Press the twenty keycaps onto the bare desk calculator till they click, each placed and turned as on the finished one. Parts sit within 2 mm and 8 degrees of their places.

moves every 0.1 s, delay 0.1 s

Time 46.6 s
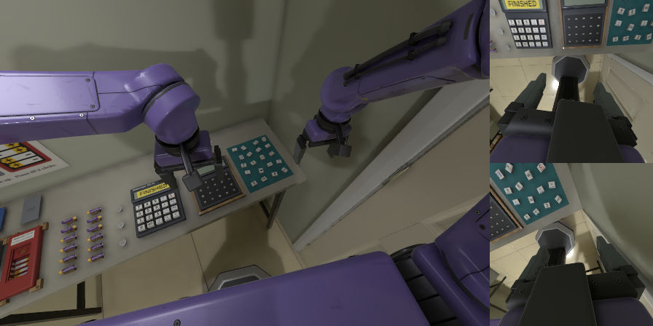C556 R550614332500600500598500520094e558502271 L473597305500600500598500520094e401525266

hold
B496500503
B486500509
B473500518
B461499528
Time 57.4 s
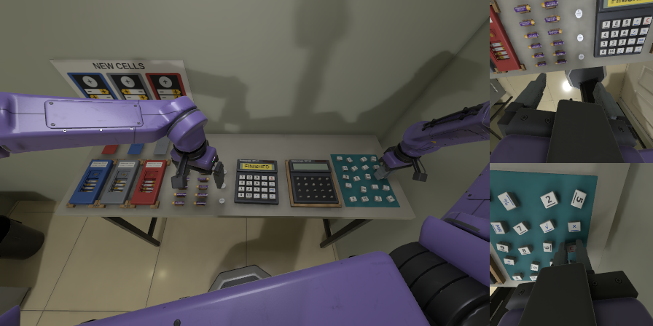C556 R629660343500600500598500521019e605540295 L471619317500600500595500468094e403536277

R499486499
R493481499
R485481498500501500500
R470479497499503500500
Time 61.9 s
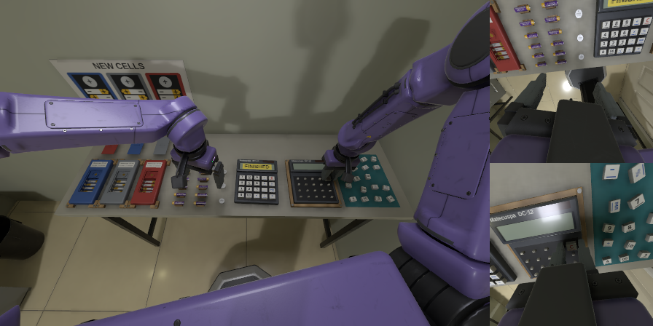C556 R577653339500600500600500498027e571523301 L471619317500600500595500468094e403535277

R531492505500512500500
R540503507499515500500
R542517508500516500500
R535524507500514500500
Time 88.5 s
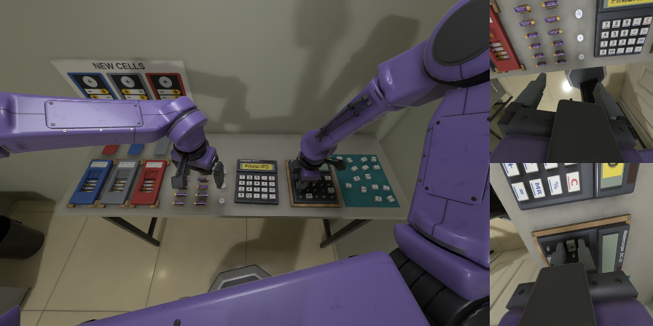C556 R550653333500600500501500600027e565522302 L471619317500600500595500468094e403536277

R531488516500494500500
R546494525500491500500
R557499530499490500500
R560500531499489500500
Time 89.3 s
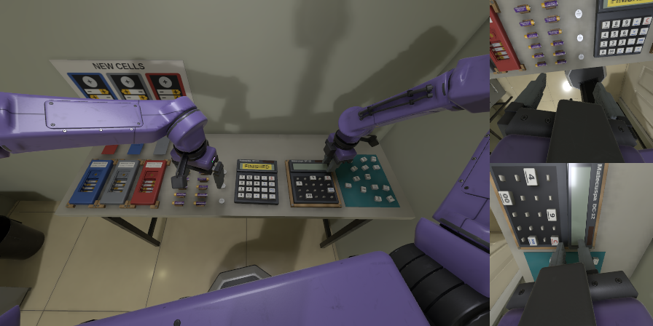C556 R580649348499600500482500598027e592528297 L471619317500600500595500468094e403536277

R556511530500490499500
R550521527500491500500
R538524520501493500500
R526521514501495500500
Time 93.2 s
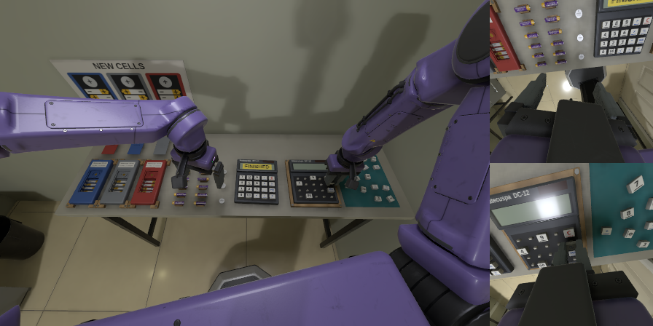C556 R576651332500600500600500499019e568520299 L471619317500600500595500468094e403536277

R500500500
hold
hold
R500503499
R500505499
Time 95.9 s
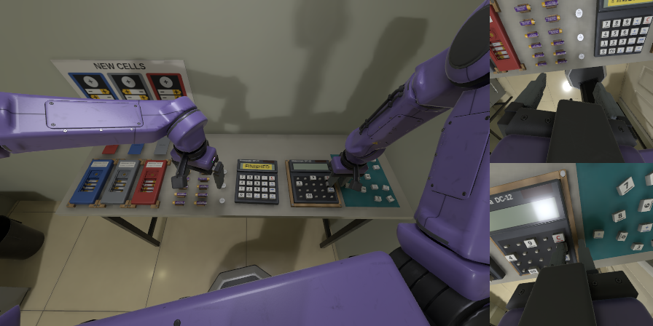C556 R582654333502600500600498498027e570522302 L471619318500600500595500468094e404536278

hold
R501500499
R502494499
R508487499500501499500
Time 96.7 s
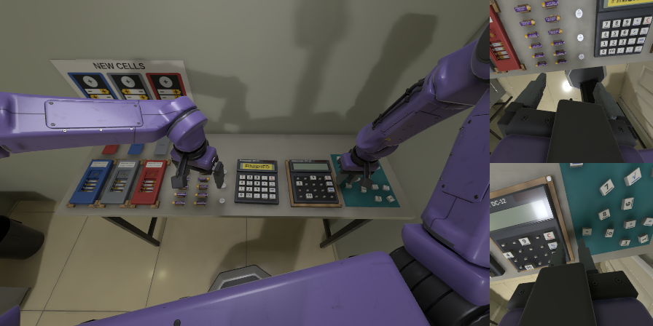C556 R589649332502600500600498493027e573519298 L471619318500600500595500468094e404536277

R564501499500512501500
R564501498500512500500
R563501497500512500500
R558511497500512500500
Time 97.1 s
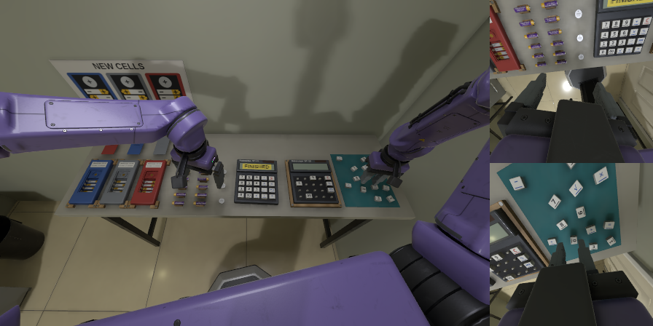C556 R611649331500600500598499479027e585522295 L471619317500600500595500468094e403536277

R553521498500511500500
R541525499500508500500
R528521499500505500500
R514515499501503500500
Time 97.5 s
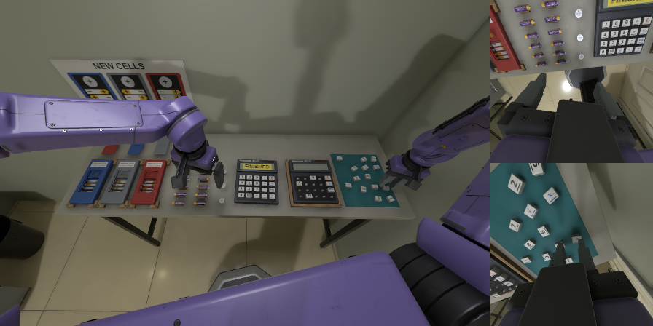C556 R628656330499600499594500467027e596530295 L471619317500600500595500468094e403536277

R505510499
R500507500
R499505500
hold
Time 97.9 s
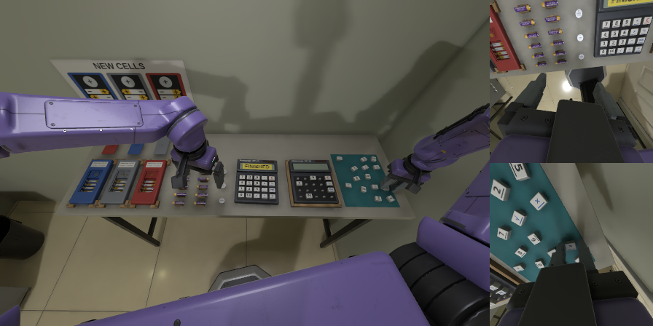C556 R631659330499600500594501465027e600534296 L471619317500600500595500468094e404536277

hold
R500500500
hold
R500500500
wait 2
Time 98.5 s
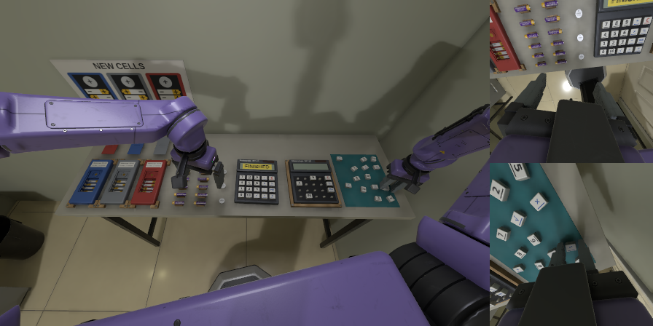C556 R630660330500600500594500465027e600534296 L471619317500600500595500468094e403536277

R500500500500500500473
hold
hold
hold
R500496500
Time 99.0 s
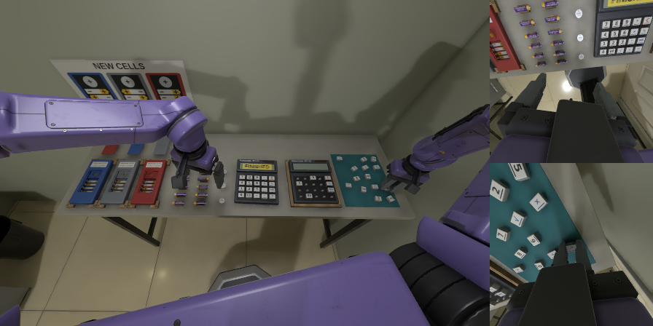C556 R630660330500600500594501465019e600534296 L471619317500600500595500468094e403536277

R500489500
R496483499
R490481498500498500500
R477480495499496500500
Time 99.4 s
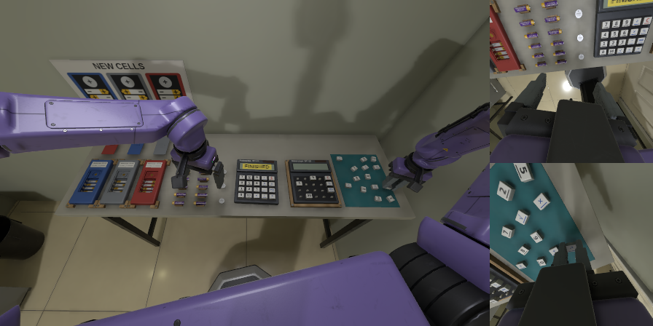C556 R630656330500600501594501465019e599532295 L471619317500600500595500468094e403536277

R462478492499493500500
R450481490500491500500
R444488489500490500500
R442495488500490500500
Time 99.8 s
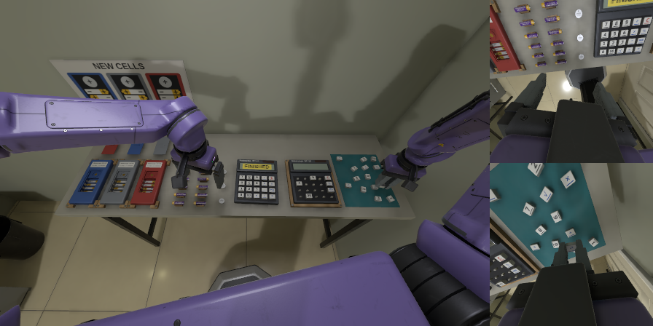C556 R617649328500600501596500473019e592524293 L471619317500600500595500468094e403536277

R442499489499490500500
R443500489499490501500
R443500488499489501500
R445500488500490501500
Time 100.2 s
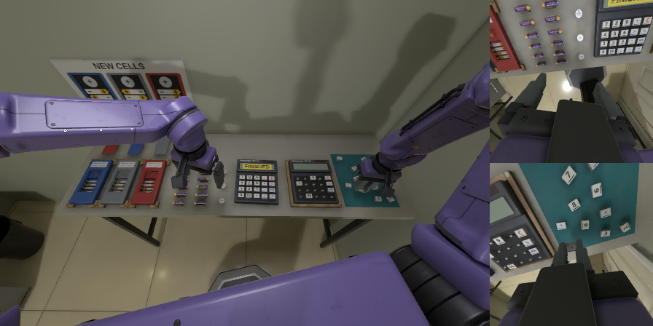C556 R596649324500600500599500485020e581518293 L471619317500600500595500468094e403536277

R449500489500491500500
R458503491500492500500
R470507494500494501500
R482509497
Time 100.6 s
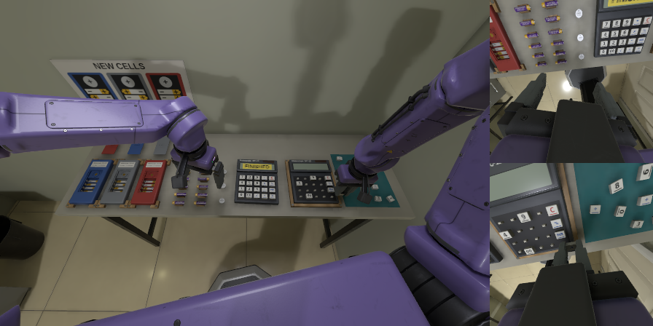C556 R580649321501600500600499496019e571515293 L471619317500600500595500468094e404536277

R491508499
R497505499
hold
R500501500
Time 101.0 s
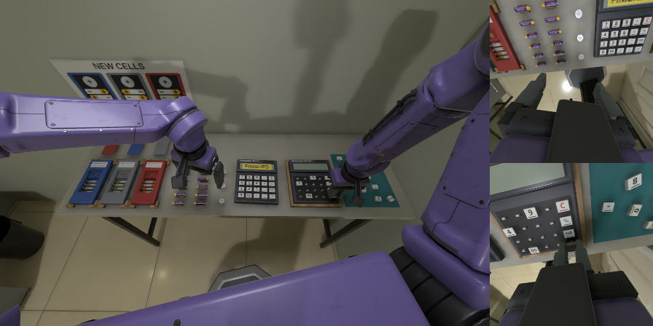C556 R576652320500600500600500498019e570517295 L471619317500600500595500468094e403536277

hold
hold
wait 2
R500502500
R500505500
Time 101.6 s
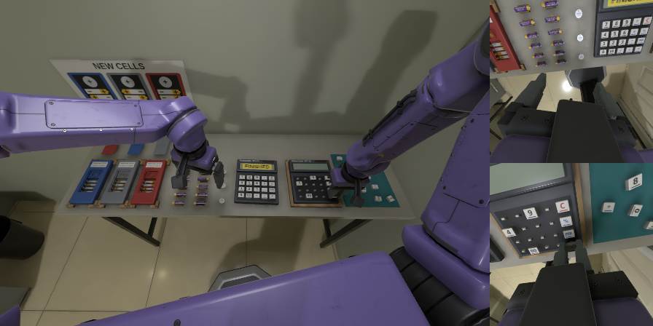C556 R576652320500600500600500498019e570517296 L471619317500600500595500468094e403536277

R500507500500499499500
R500508500
R500509500
R500510500500500500500
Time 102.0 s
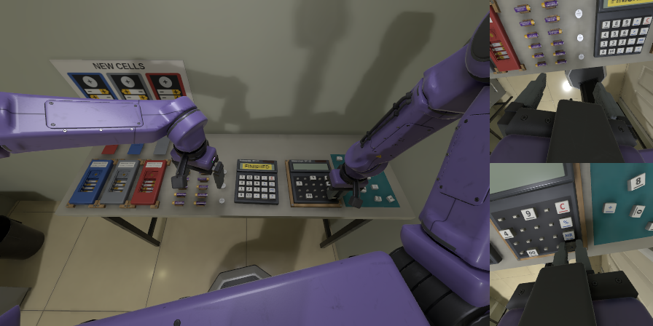C556 R576654320500600500600500499019e570518297 L471619317500600500595500468094e403536277

R500508500
hold
R500504500
R500502500
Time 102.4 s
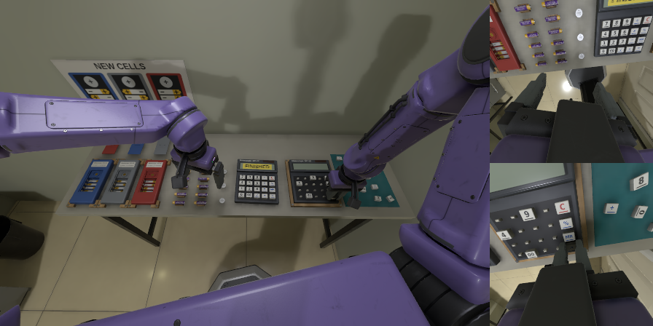C556 R577655321501600500600499499019e570520300 L471619318500600500595500468094e404536278

R500501500
hold
hold
R500501500500500500510
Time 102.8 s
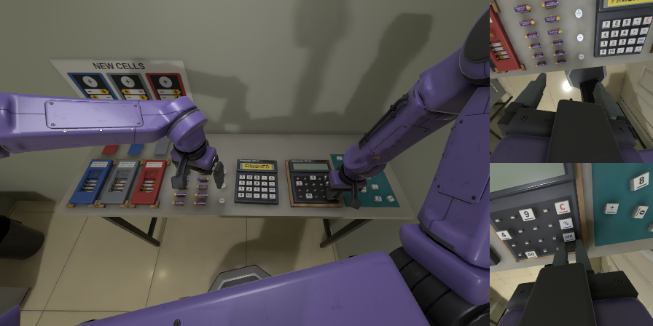C556 R576655320500600500600500499019e570519298 L471619317500600500595500468094e403536277

R500501500500500500504
R500500500
R501495500
R502488500
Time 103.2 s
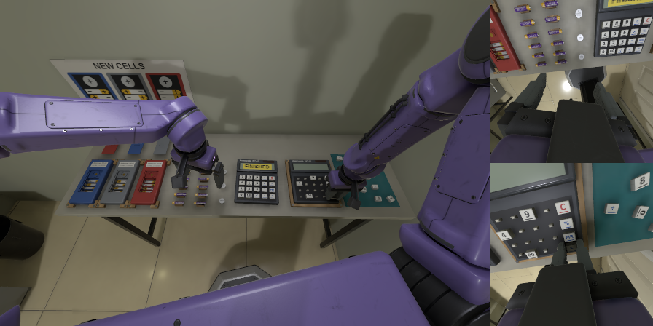C556 R576655320500600500600500499023e570519298 L471619317500600500595500468094e403536277

R506483501500502500500
R513483504500504500500
R528488508500507500500
R542494512500509500500
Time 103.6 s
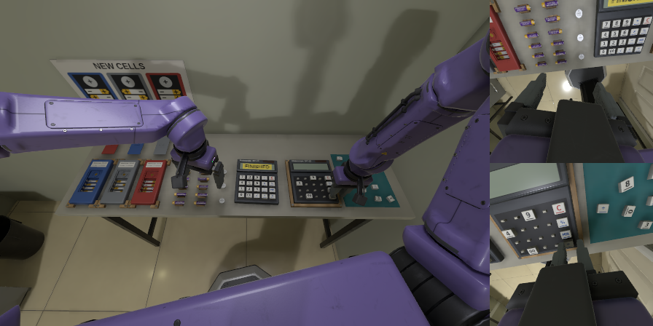C556 R579650321500600500600500496023e570516295 L471619317500600500595500468094e404536277

R552498515500511500500
R554502515500512500500
R551512514500512500500
R545522512500511500500
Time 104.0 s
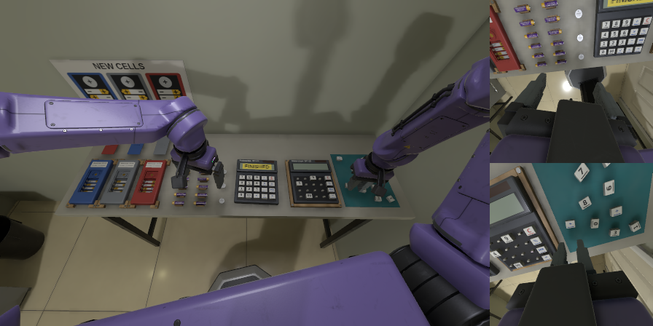C556 R596649326500600500599500483023e579518294 L471619317500600500595500468094e403536277

R535524509500508499500
R524520506500505499500
R513514504
R505510501
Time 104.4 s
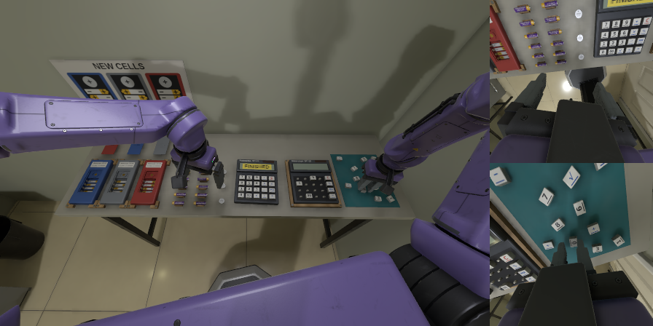C556 R608657329500600500597500474023e587526298 L471619317500600500595500468094e403536277

R501507500
hold
R500503500
hold
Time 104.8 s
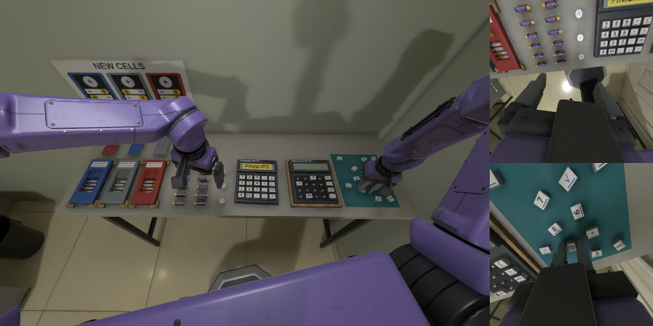C556 R609659329500600500596500474023e589528299 L471619317500600500595500468094e403536277

hold
R499500500
hold
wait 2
R500500500500500500477
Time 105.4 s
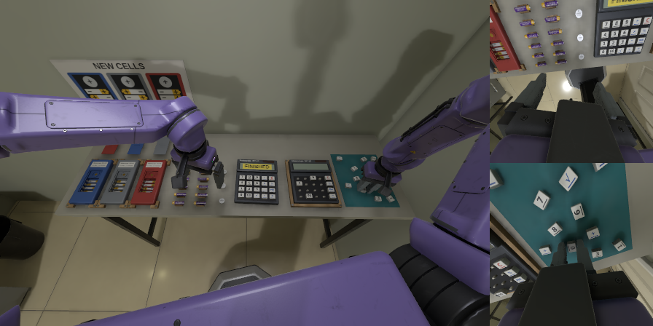C556 R609660329500600500596500474023e589529299 L471619317500600500595500468094e403536277

hold
hold
hold
R500498500
R500492500
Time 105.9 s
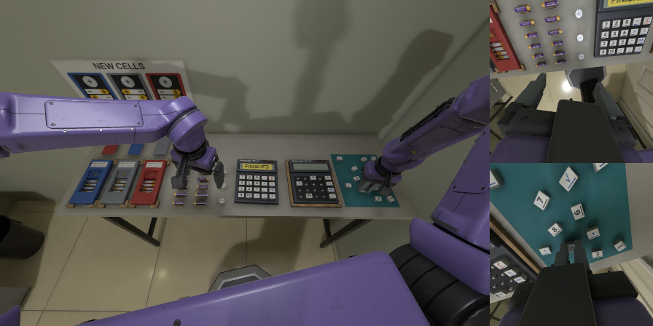C556 R609660329500600500596500474015e589529299 L471619317500600500595500468094e403536277

R499486499
R493481498500494500500
R484480498500486500500
R466479495500471500500
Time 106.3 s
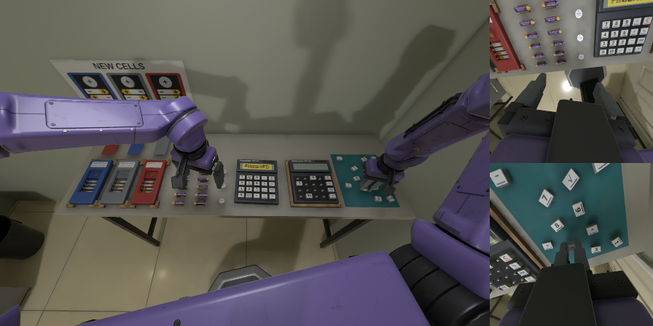C556 R607655329500600500597500477015e588526297 L471619317500600500595500468094e403536277

R451479493500457500500
R441485491499448500500
R437492490499445500500
R437498490499445501500
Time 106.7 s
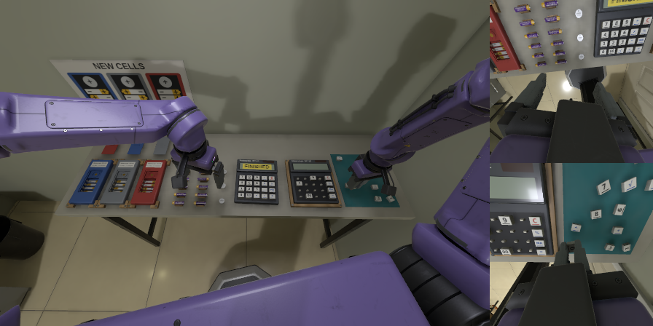C556 R591649327501600500596499528015e581518293 L471619317500600500595500468094e404536277

R437500490500445501500
R438500491500444501500
R438500490500445501500
R441500491500448501500
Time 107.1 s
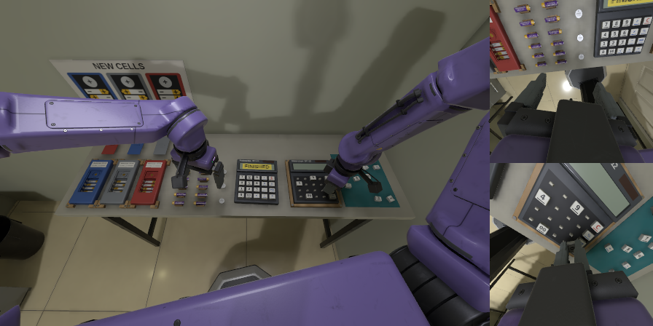C556 R569649324501600500558499582015e573515293 L471619317500600500595500468094e403536277

R447501491500454501500
R460505494500465501500
R473509496500476501500
R486509498
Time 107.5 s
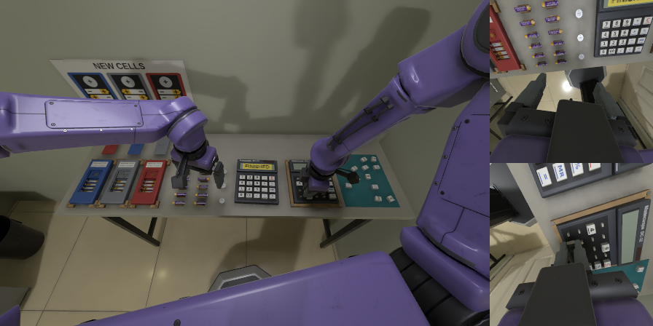C556 R552649321500600500509500600015e565515295 L471619317500600500595500468094e404536277

R494507499500495500500
hold
hold
hold
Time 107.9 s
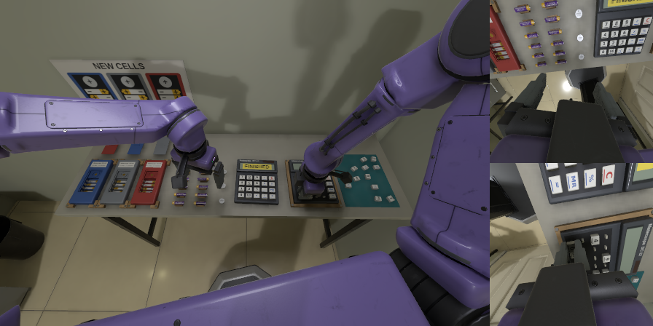C556 R549652321500600500501500600015e562517297 L471619317500600500595500468094e403536277

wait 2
R500503500
R500506500
R500507500
R500507500
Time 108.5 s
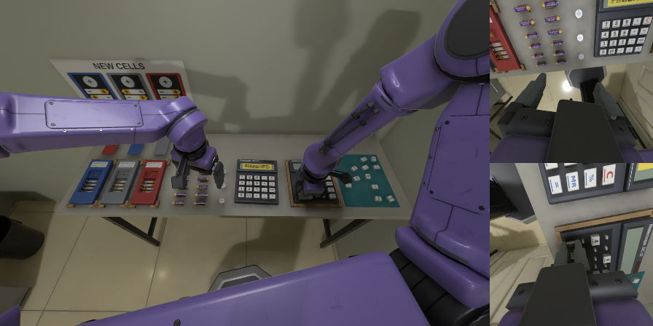C556 R549653321500600500502500600015e561518298 L471619317500600500595500468094e403536277

R500509500
R500511500
R500509500
hold
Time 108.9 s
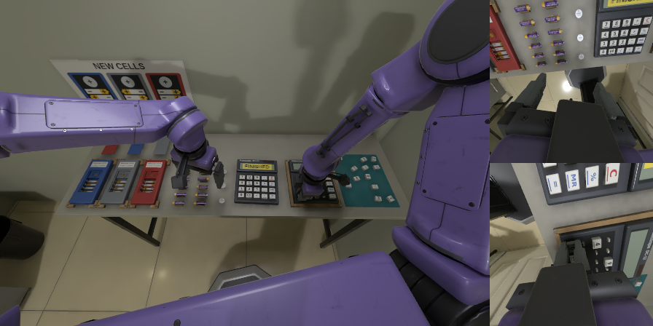C556 R549655321500600500502500600015e560520300 L471619317500600500595500468094e404536277

R500504500
R500502500
hold
R500501500
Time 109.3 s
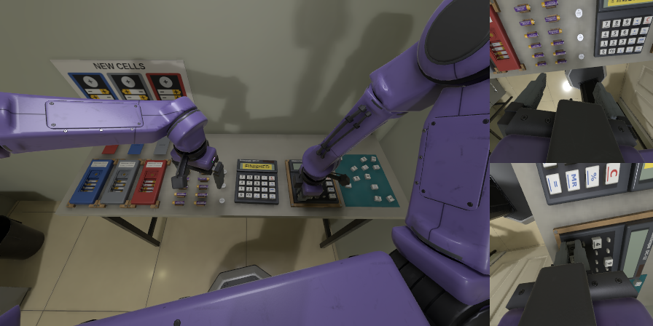C556 R549655321500600500502500600015e560520300 L471619317500600500595500468094e404536277

hold
hold
R500501500499500500512
hold
hold
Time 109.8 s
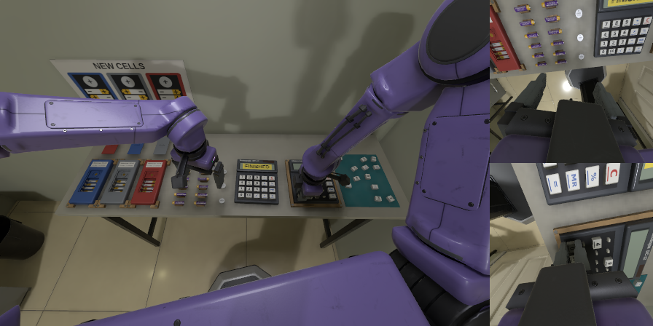C556 R549655321500600500502500600027e560520300 L471619317500600500595500468094e404536277

hold
R500500500
R500495500
R501489500
R507483502
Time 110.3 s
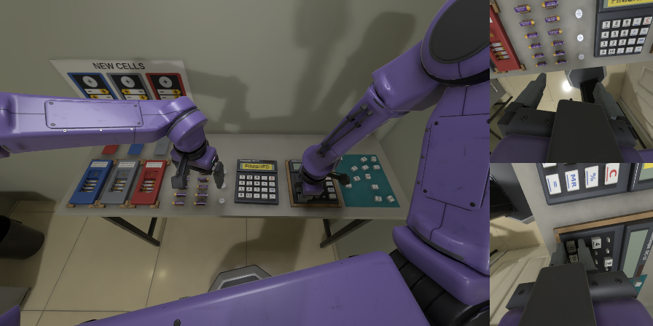C556 R549654321500600499502501600027e560519299 L471619317500600500595500468094e403536277

R516482505
R533488510500501501500
R548494515
R558499519500502500500
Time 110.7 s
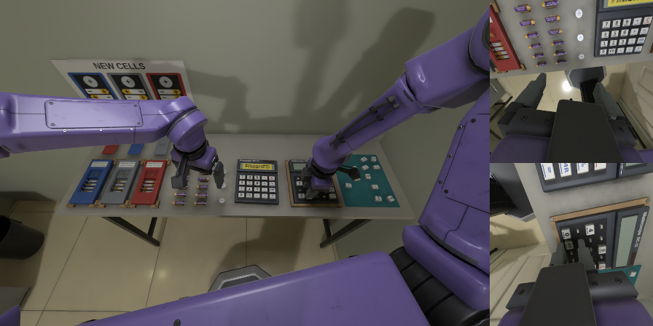C556 R557649323500600500502500600027e568516295 L471619317500600500595500468094e404536277

R561500520
R562500520500502499500
R561500519
R562500519
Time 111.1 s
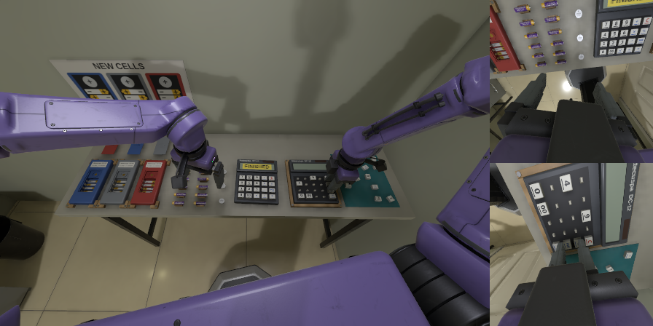C556 R577649330499600499504501600027e585519292 L471619317500600500595500468094e403536277

R562501519500501499500
R562500521501502499500
R561502520
R558511519500502500500
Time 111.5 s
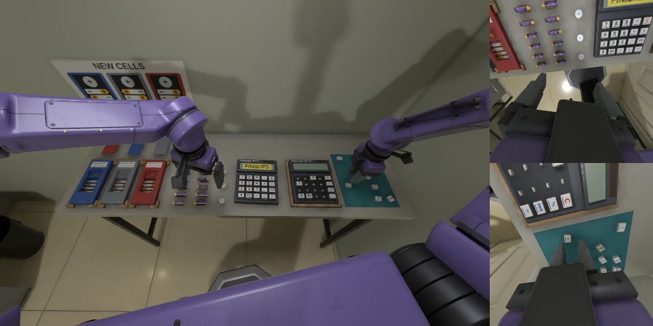C556 R599649336500600500506500600027e598525288 L471619317500600500595500468094e403536277

R552521516
R540524513
R527521509501501499500
R514515505
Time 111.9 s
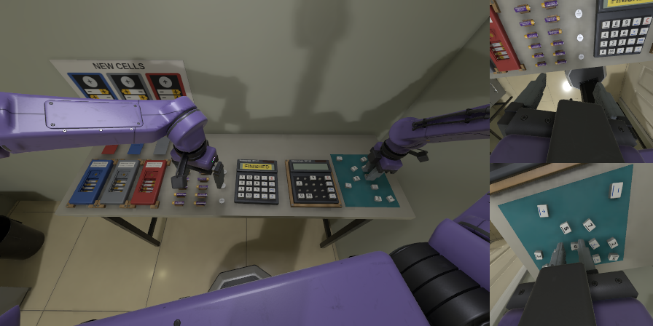C556 R615655342499600499507501600027e608535288 L471619317500600500595500468094e403536277

R505511502
R501507500
R500504501
hold
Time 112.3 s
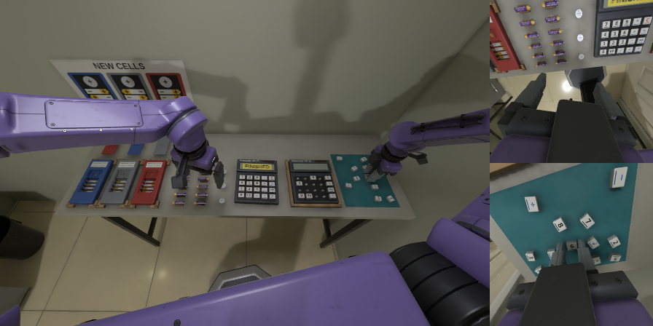C556 R618659342500600500508500600027e610539290 L471619317500600500595500468094e404536277

R500501500
hold
hold
hold
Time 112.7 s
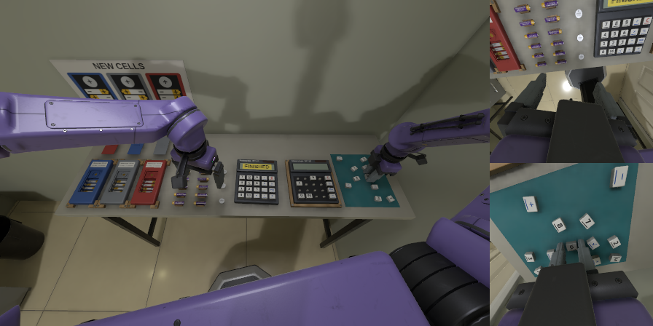C556 R618660342500600500508500600027e610540290 L471619317500600500595500468094e403536277

R500500500500500500473
hold
hold
hold
R499499500
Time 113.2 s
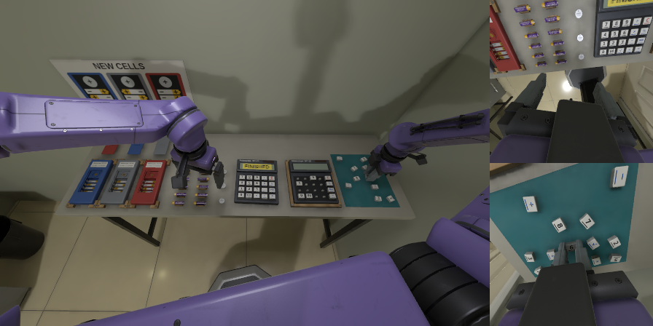C556 R618660342500600500508500600019e610540290 L471619317500600500595500468094e403536277

R499493500
R499486500500501500500
R494481499500505500500
R485480497500512500500
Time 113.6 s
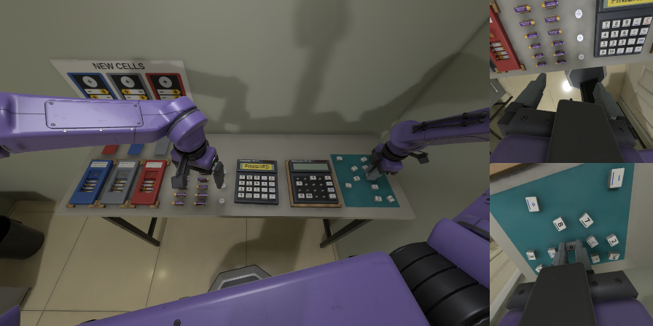C556 R618657342500600500508500600019e610538289 L471619317500600500595500468094e403536277

R469479494499524500500
R454479491499535500500
R445484489499542500500
R442492488500545500500
